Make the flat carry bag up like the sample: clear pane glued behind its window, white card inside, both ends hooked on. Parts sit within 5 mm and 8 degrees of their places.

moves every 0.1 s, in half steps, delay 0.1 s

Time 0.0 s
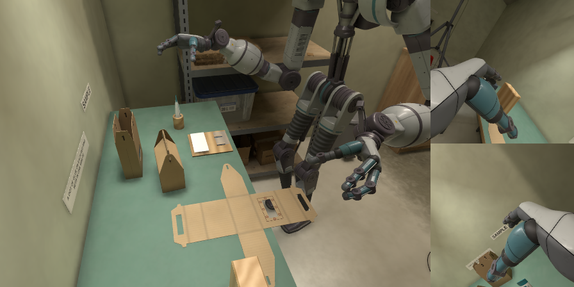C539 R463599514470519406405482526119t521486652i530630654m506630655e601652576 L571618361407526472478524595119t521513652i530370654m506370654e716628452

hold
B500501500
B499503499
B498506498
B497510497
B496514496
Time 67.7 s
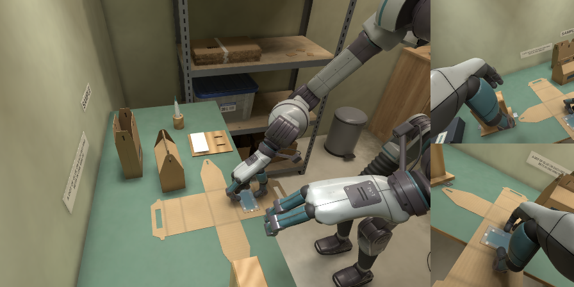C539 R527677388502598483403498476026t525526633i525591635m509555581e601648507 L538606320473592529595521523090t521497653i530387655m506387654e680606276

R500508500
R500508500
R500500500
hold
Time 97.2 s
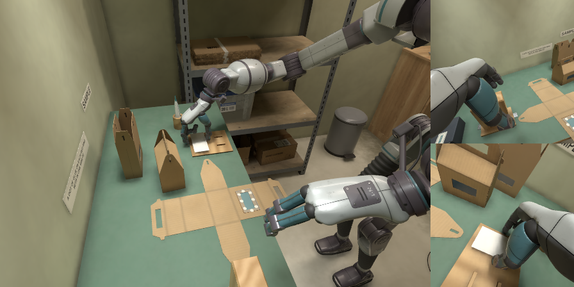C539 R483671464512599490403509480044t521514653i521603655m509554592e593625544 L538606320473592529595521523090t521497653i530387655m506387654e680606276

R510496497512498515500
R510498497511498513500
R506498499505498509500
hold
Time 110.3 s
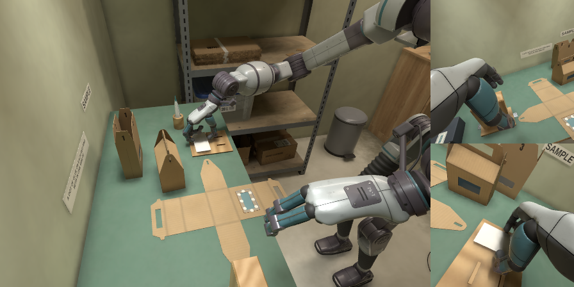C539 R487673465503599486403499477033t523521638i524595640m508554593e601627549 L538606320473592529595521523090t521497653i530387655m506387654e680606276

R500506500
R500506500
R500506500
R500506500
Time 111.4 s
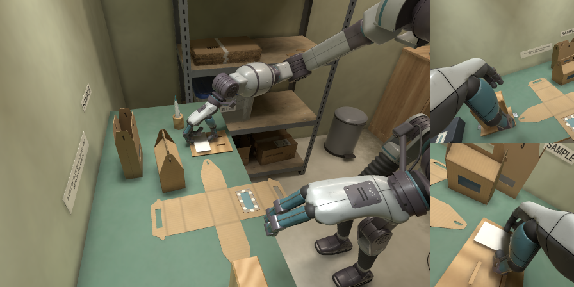C539 R487675465503599486403499477033t524521638i524595640m508554593e601628549 L538606320473592529595521523090t521497653i530387655m506387654e680606276

hold
Rt499500500
Rt499501500i500499500
Rt500504499i501496499m500500498
R500502500m500499496
R500504500t501504499
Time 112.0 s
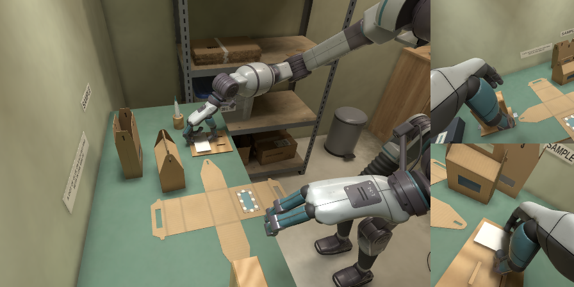C539 R487675465503599486403499477032t523522637i524594638m508554592e601628549 L538606320473592529595521523090t521497653i530387655m506387654e680606276

Rm500500496
Rm501500496
R500506500i500498499m501500496
Rt500503499m500500496
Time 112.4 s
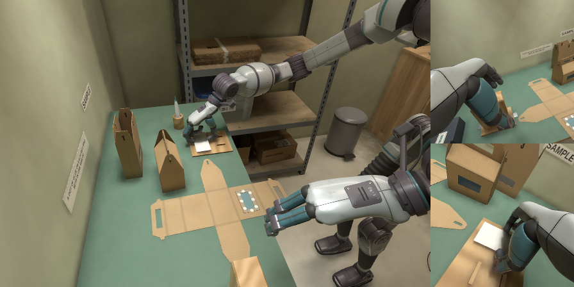C539 R487675465502599486403499477030t524523637i524592638m509554587e601628549 L538606320473592529595521523090t521497653i530387655m506387654e680606276

hold
Rm500501497
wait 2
R500502500m500501498
R500500500
R500498500
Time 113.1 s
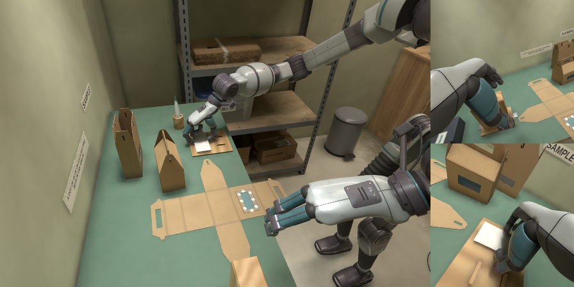C539 R487675465502599486403499477030t524523636i524593637m509555581e601628549 L538606320473592529595521523090t521497653i530387655m506387654e680606276

R500494500
R500490500
R500490500
R500490500
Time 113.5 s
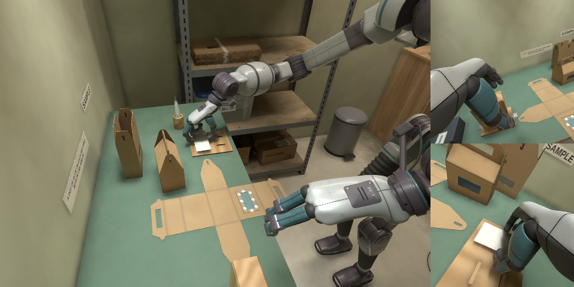C539 R487673465503599486403499478030t524523636i524593637m509555580e601628549 L538606320473592529595521523090t521497653i530387655m506387654e680606276

R500490500
hold
R500498500
hold
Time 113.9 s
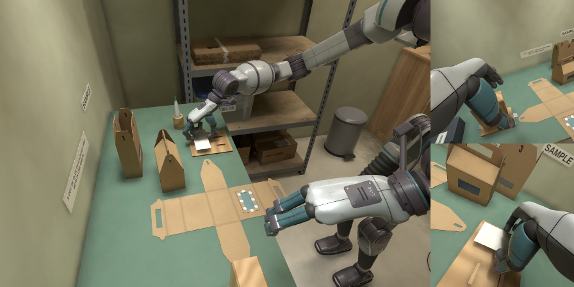C539 R487672465503599486403499477030t524523636i524593637m509555580e601627550 L538606320473592529595521523090t521497653i530387655m506387654e680606276

hold
R502490496
R503480488
R507474471
R511478453
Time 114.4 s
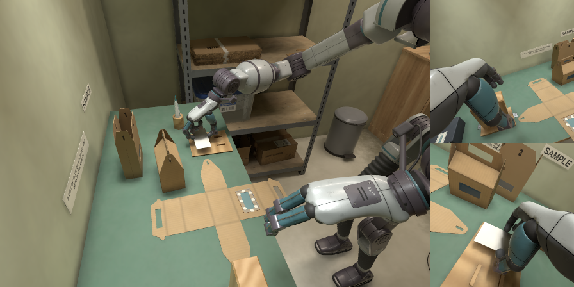C539 R487669463502599486403499478030t524523636i524593637m509555580e600627549 L538606320473592529595521523090t521497653i530387655m506387654e680606276

R515488433
R518496422
R521502416
R519502416500498500500
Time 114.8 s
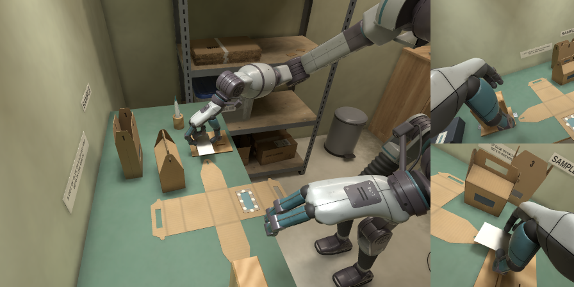C539 R491667448503599486403499478030t524523636i524593637m509555580e598630542 L538606320473592529595521523090t521497653i530387655m506387654e680606276

R519502416
R521504416e483516448
R521504416e483514448
R519502416
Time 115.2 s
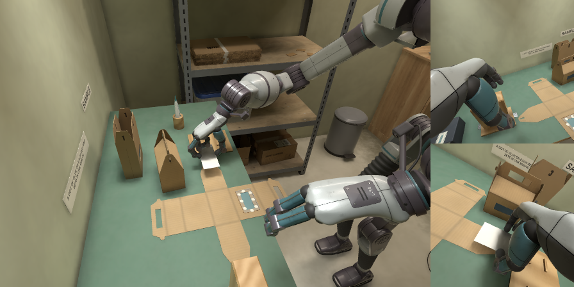C539 R495667430503599486403500477030t524523636i524593637m509555580e594634531 L538606320473592529595521523090t521497653i530387655m506387654e680606276

R519502416
R521502416
R521502416
R521502418
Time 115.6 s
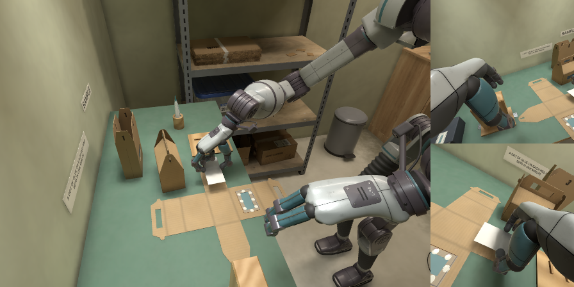C539 R499668412503599486403499477030t524523636i524593637m509555580e592638518 L538606320473592529595521523090t521497653i530387655m506387654e679606276

R519504420e488506442
R516506425
R515512435
R514516445
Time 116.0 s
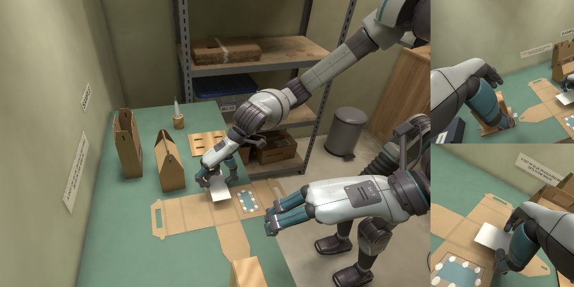C539 R503669395503599486403499477030t524523636i524593637m509555580e589640505 L538606320473592529595521523090t521497653i530387655m506387654e680606276

R511514451
R511516457
R508514467
R507510477
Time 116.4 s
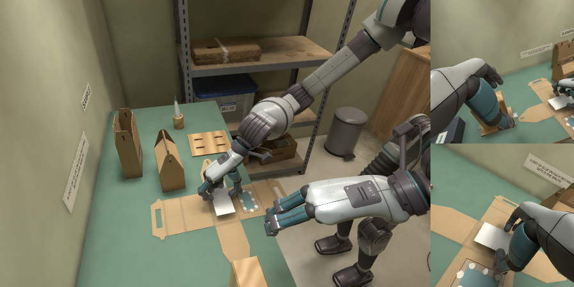C539 R506672385503599486403499477030t524523636i524593637m509555580e590642496 L538606320473592529595521523090t521497653i530387655m506387654e680606276

R503506488
R502502496
hold
hold
hold
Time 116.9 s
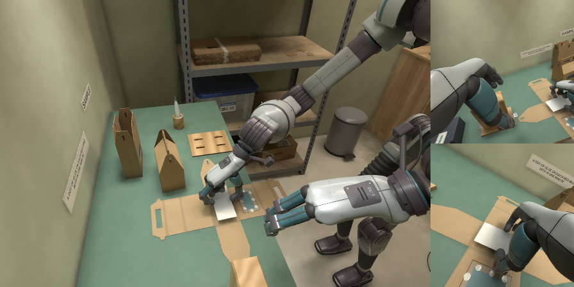C539 R506673383502599486403499477030t524523636i524593637m509555580e590642493 L538606320473592529595521523090t521497653i530387655m506387654e680606276

R500504500
R498508500
R498512500
R500510500
R500508502
